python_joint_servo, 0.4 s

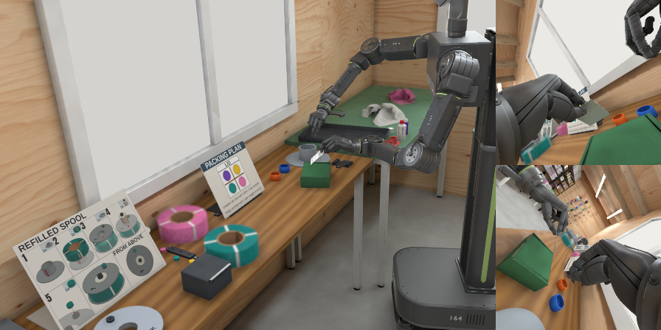R joints 86 38 -128 79 34 31 28, 572 -98 157, 35 43 -83, 8 87 49, 0, tips 13 35 104, 20 42 105, 5 41 105, -8 35 51, -18 34 46. L joints 20 21 -66 95 -69 -68 105, 527 48 136, 83 0 -56, -55 -16 -82, 0, tips 12 -34 104, 20 -43 106, 4 -44 104, -9 -36 48, -18 -34 44. Torso joints 730. Base. Camera 410 1926 871, 21 -90 -38, -98 -19 -7
right.servo_j([1.501, 0.668, -2.241, 1.383, 0.598, 0.542, 0.493])
right.gripper.move(0.000)
right.move_thumb(0.013, 0.035, 0.104)
right.move_index(0.020, 0.042, 0.105)
right.move_middle(0.005, 0.041, 0.105)
right.move_ring(-0.008, 0.035, 0.051)
right.move_little(-0.018, 0.034, 0.046)
left.servo_j([0.343, 0.364, -1.159, 1.652, -1.207, -1.194, 1.831])
left.gripper.move(0.000)
left.move_thumb(0.012, -0.034, 0.104)
left.move_index(0.020, -0.043, 0.106)
left.move_middle(0.004, -0.044, 0.104)
left.move_ring(-0.009, -0.036, 0.048)
left.move_little(-0.018, -0.034, 0.044)
torso.move(0.730)
base.move(0.000, 0.000, 0.000)

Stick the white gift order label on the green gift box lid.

right.servo_j([1.471, 0.510, -2.226, 1.321, 0.618, 0.373, 0.522])
right.move_thumb(0.013, 0.039, 0.103)
right.move_index(0.019, 0.039, 0.104)
right.move_middle(0.005, 0.039, 0.104)
left.servo_j([0.374, 0.303, -1.201, 1.470, -1.284, -1.147, 1.908])
left.move_thumb(0.014, -0.039, 0.103)
left.move_index(0.020, -0.042, 0.105)
left.move_middle(0.005, -0.042, 0.103)
